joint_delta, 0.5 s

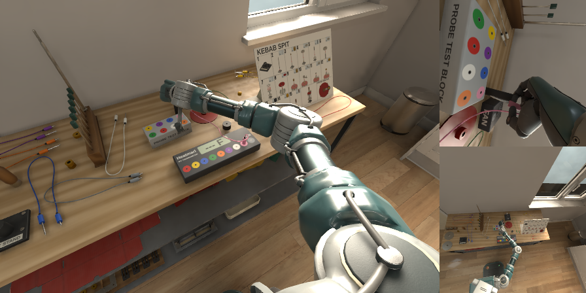R joints 65 38 -70 73 22 -43 -8, 778 -242 121, 56 -58 -59, 72 69 0, 0, tips 16 35 106, 19 56 108, 6 45 63, -10 43 56, -22 42 51. Torso joints 637. Base. Camera 122 -43 595, 56 -33 -76, -51 -86 0

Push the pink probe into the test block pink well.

R486497502497483508512501t503515492i503485492m500500500r500500500l501500500 B500500500
